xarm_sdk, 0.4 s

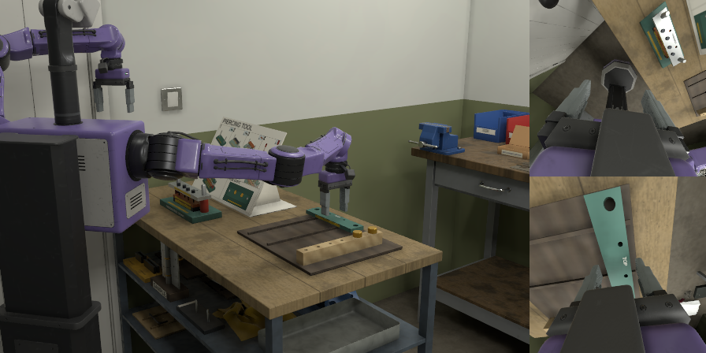R 507 -600 58, 0 1 -100, 72 -70 -1, 62. L 461 89 361, 0 0 -100, 0 -100 0, 94. Base. Camera -1212 -800 621, 94 23 -26, 23 -97 -1
right.set_servo_cartesian([507.4, -600.3, 57.8, -179.7, -0.3, 45.9])
right.set_gripper_position(564)
left.set_servo_cartesian([461.0, 89.2, 361.1, -180.0, 0.0, 0.0])
left.set_gripper_position(850)
base.move(0.0, 0.0, 0.0)

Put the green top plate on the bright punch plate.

right.set_servo_cartesian([508.0, -599.4, 55.5, -180.0, -0.1, 45.9])
left.set_servo_cartesian([460.7, 89.7, 361.1, -180.0, 0.0, 0.1])
base.move(0.1, 0.0, 0.0)
